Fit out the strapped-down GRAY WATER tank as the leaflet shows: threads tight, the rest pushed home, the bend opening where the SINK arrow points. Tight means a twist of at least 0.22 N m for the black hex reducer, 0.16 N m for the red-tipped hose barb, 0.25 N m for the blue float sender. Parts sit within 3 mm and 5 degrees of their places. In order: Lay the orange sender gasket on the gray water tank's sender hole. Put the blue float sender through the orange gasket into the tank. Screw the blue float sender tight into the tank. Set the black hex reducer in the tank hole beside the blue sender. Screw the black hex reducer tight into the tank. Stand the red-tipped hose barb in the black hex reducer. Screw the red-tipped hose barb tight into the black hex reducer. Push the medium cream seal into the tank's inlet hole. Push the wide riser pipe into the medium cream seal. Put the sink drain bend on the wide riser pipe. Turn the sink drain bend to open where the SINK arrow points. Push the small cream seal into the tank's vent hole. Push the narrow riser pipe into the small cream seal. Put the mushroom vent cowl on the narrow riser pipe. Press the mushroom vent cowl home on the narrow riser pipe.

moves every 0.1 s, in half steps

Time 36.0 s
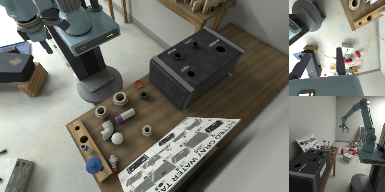C560 R417598356501600500534500406072e416507426

hold
B500500504
B500500515
B500500529
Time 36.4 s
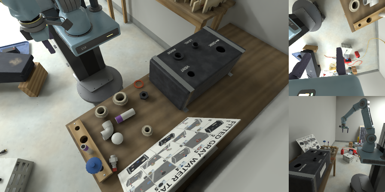C560 R420598357501600500537500407072e417507427

B500500544
B500500555
B500500564
B500500569
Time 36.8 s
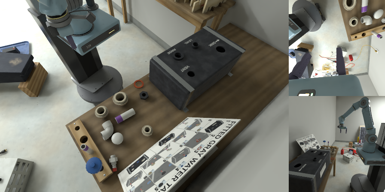C560 R439598363501600501552500415072e423507431

B500500573
B500500571
B500500568
B500500561
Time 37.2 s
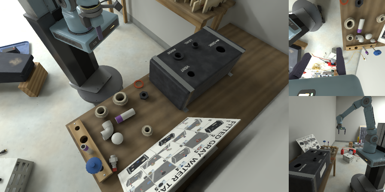C560 R460598376501600501569500428072e431507439

B500500552
B500500539
B500500525
B500500510
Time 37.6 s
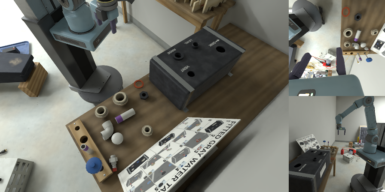C560 R470598383501600501576500435072e434507444

hold
hold
hold
hold
R502470498
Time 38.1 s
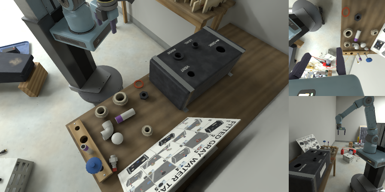C560 R470598383501600501576500435072e434507444

R505448495500504498496
R516476485494522491500
R526528475491540483500
R527574477492550477500
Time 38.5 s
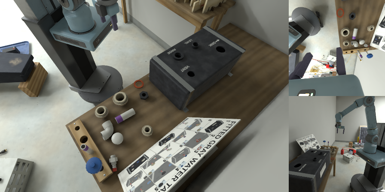C560 R472593381506600498568495427068e434507444

R519594482491556473500
R512592488493552473500
R509578492498546474500
R507570493498542476500
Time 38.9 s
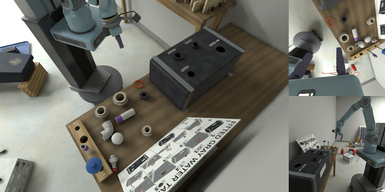C560 R477614377523596487529481406068e440510439

R505552495499532482500
R502532498500520488500
R500524498500514490500
R502524498500512490500
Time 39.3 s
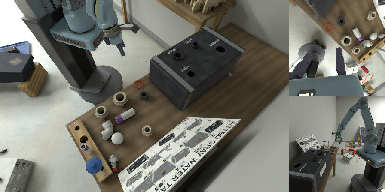C560 R477622376531593482509478403068e441512433

R502524498500514490500
R502524498501514492500e484506468
R502524500503514491500e482508465
R502524498502512489500e479508463
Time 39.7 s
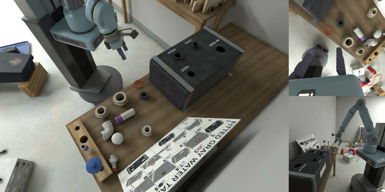C560 R478628376535591479497479402068e438514426

R502524500502512489500e481510463
R502524500503514491500e491510469
R502522500503514491500e504512479
R502524500503512491500e518514487
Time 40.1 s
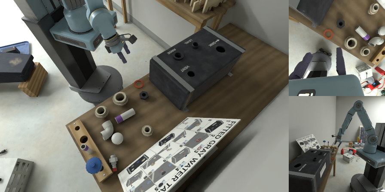C560 R478633376539589477486481403068e436516419

R502524500503512491500
R504524499502512489500
R504522497500512490500
R502524498501512492500
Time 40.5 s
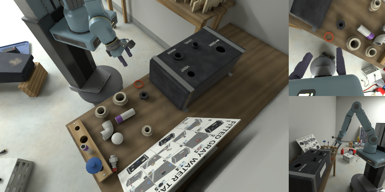C560 R479638375543586474476483404068e443520418

R502524500503512491500
R502526498502512489500
R505556495507522481500
R511588494509534470500
